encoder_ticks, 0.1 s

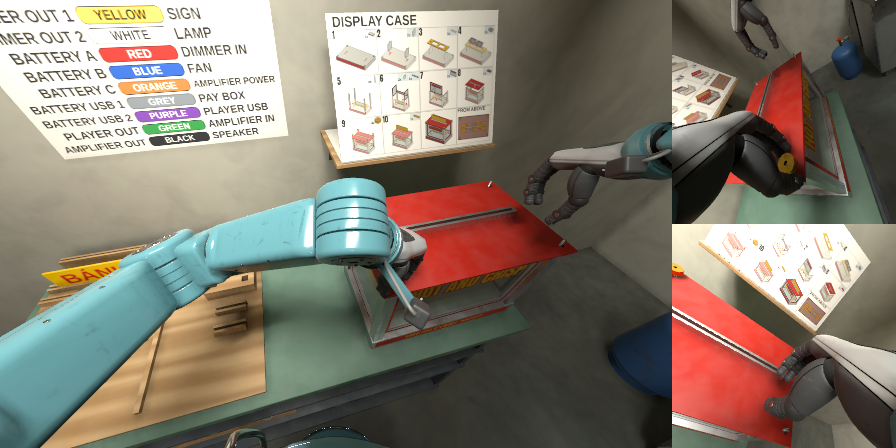R joints 69 79 -46 122 72 -81 40, 439 -360 371, 0 0 -100, 100 0 0, 36, tips 15 21 124, 21 72 125, 4 72 126. L joints 67 3 -68 118 42 -98 50, 340 -99 293, 0 0 -100, -70 71 0, 36, tips 15 -21 124, 21 -72 125, 4 -72 125. Torso joints 405. Base. Head 0 45. Camera 120 0 644, 71 0 -70, 0 -100 0
2829,2942,1530,3435,2873,1124,2505,36,15,21,124,21,72,125,4,72,126,2810,2084,1275,3395,2525,937,2616,36,15,-21,124,21,-72,125,4,-72,125,405,0,0,2048,2049,2556

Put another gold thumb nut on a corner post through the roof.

2829,2943,1530,3435,2873,1125,2505,36,15,21,124,21,71,125,4,72,126,2850,2082,1280,3394,2563,933,2635,36,15,-21,124,21,-72,125,5,-72,125,405,0,0,2048,2050,2556
